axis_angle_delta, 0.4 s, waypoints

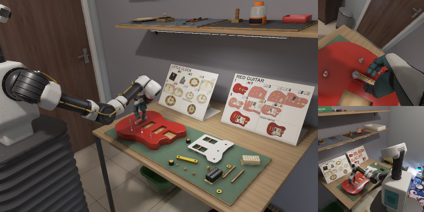R 594 -153 865, -4 2 -100, 19 98 1, 25, tips 15 27 124, 24 67 125, 7 67 125, -10 40 62, -21 40 56. Base. Camera -356 -1018 1504, 72 55 -41, 58 -81 -8

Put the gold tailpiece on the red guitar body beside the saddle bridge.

position: -0.4 -3.9 5.2; rotation: -0.32 -0.74 -0.59 11.4; gripper: 2.8; thumb: 0.0 -0.2 0.0; index: 0.0 0.2 0.0; middle: 0.0 0.2 0.0; ring: 0.0 0.0 0.3; little: 0.0 0.0 0.3
base: 0.0 0.1 0.0
